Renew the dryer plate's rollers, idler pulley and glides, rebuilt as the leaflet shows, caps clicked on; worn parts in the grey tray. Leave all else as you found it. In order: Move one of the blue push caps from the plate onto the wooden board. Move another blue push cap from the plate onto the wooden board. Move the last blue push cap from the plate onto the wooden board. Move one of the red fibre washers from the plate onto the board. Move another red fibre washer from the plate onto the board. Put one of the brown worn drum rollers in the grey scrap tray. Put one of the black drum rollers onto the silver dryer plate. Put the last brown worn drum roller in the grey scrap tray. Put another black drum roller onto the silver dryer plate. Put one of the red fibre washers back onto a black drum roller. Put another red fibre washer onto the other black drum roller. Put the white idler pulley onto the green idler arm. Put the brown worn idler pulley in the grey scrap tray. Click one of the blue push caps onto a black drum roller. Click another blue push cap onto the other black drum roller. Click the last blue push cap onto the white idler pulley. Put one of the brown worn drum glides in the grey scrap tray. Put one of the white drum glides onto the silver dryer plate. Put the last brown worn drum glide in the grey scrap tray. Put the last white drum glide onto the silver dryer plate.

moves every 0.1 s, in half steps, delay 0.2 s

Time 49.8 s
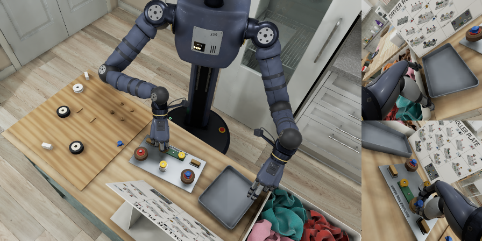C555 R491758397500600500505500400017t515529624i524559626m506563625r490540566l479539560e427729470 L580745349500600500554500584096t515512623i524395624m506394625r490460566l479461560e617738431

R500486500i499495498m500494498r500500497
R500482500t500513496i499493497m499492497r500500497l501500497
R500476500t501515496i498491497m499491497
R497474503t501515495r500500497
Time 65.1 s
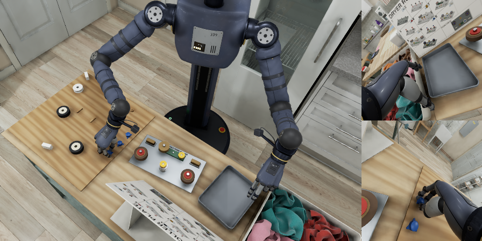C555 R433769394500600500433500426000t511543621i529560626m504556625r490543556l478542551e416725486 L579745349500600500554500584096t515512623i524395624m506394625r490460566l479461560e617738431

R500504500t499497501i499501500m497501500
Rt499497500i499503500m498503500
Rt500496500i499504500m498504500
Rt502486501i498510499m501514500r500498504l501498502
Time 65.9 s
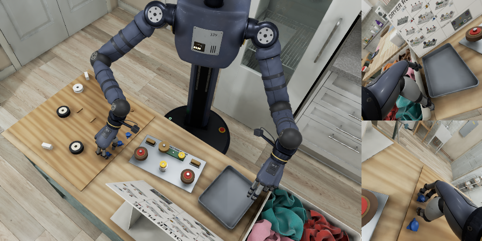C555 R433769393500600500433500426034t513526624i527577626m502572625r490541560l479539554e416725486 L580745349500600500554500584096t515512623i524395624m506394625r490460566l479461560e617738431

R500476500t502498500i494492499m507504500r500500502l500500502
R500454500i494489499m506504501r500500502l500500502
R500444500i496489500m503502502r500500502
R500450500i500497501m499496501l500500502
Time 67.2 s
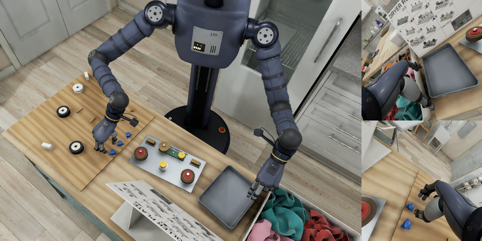C555 R433758393500600500433500426037t515519625i523577626m506564622r490540566l479539560e415722484 L580745349500600500554500584096t515512623i524395624m506394625r490460566l479461560e617738431

Rt501478497i494519496m501491468
Rm501498481
Ri497503499m501499491
Rm500500495
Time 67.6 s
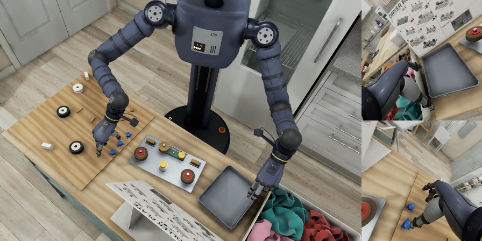C555 R433758393500600500433500426070t515489623i516605624m506544580r490540566l479539560e415722484 L580745349500600500554500584096t515512623i524395624m506394625r490460566l479461560e617738431

Rt500499500
hold
hold
R517486498500490500500t500505501i500489502
R536472495500478500500t500513501i500482498
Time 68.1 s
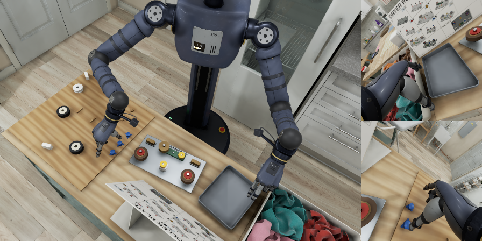C555 R433758393500600500433500426072t515488623i515606624m506544575r490540566l479539560e415722484 L580745349500600500554500584096t515512623i524395624m506394625r490460566l479461560e617738431

R550464493500470500500t500513501i500484496
R554464492500466500500t500512501i500487488
R554470492500464500500i501488485e500486484
R554480492500466500500t500502497i501489488e500488485
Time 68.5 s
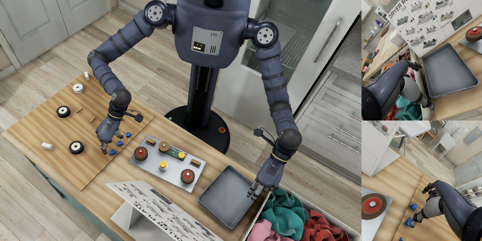C555 R441752392500600500446500416050t515500626i515587621m506544575r490540566l479539560e415721482 L580745349500600500554500584096t515512623i524395624m506394625r490460566l479461560e617738431

R552488493500466500500t500505493i500497494
R552494493501466498500t500510486i500498499
R550500493501466498500t500511484
R545504493500466500500t500510488
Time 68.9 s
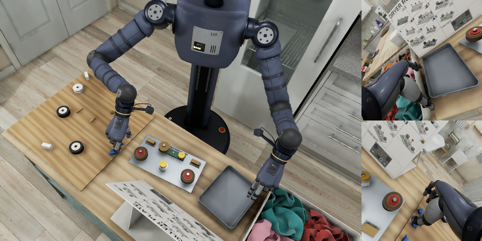C555 R452748391499600500469500405038t516507621i516576608m506544575r490540566l479539560e415719479 L580745349500600500554500584096t515512623i524395624m506394625r490460566l479461560e617738431

R543512495500470500500t500504502i501493498m500499499r500500499l500500499
R543520495500476500500t500498501i500499500r500500501l500500501
R532532496500484500500t500502497i500499499r499500500l500500501
R518538496498490499500t501510493i501494498m500500498r500500498l500500499
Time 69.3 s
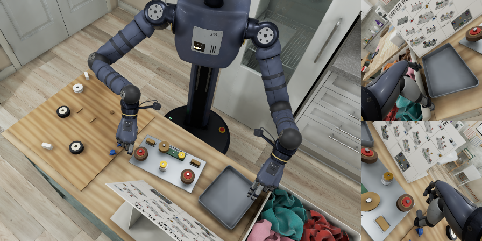C555 R462750389500600500492500400025t516518611i517572607m506544574r490540566l479539559e417720476 L579745349500600500554500584096t515512623i524395624m506394625r490460566l479461560e617738431

R508528500499494498500t500499497i500502500m500500501r500500499l500500499
R502514501t501501499i500501500m500500501
Rt500497500i499505501r500500501l500500501
R500500500r500500501
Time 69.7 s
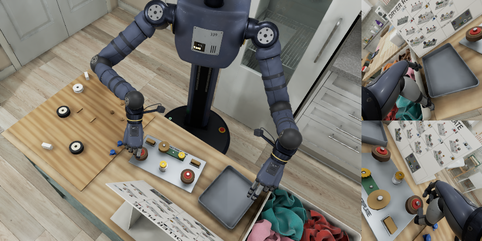C555 R466756389500600500499500400021t516521606i517571607m506543574r490540565l479539559e418723477 L579745349500600500554500584096t515512623i524395624m506394625r490460566l479461560e617738431

Rt500499500i500502501
hold
hold
R502512501t500501500i500498500
R502524501t500504500i500496499m500500498r500500498l501500498
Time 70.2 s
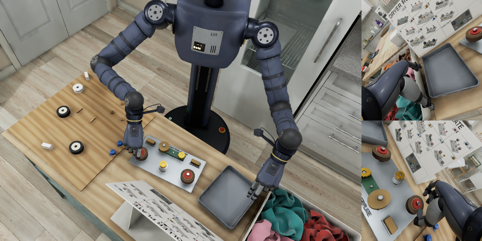C555 R466756389500600500499500400024t516519606i517575608m506543574r490540566l478539560e418723477 L579745349500600500554500584096t515512623i524395624m506394625r490460566l479461560e617738431

R502526501t500501500i500498500m500501500r500501500l501500500
R500520500i500501500r500500501
R500512500m500500501r500500501l500500501
R500506500
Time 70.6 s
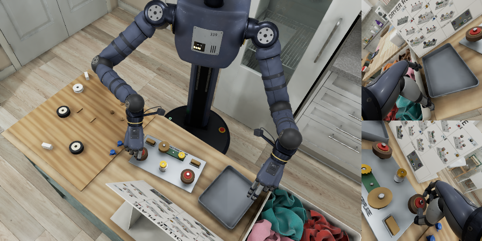C555 R466761388500600500499500400022t516521606i517572607m506544574r490540566l479539559e419725478 L580745349500600500554500584096t515512623i524395624m506394625r490460566l479461560e617738431

R500504500
hold
hold
hold
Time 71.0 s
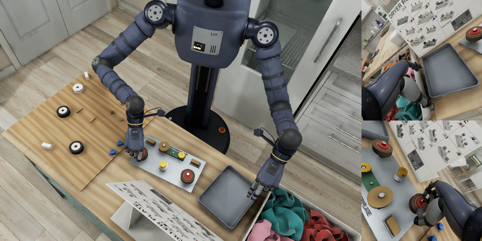C555 R466762388500600500499500400023t516521606i517574608m506543574r490540566l479539560e419725478 L580745349500600500554500584096t515512623i524395624m506394625r490460566l479461560e617738431

Rt500505500i500495500
hold
Rt501504500i501495500
Rt501502500i501495500
Ri501495500
Rt500502500i500495500
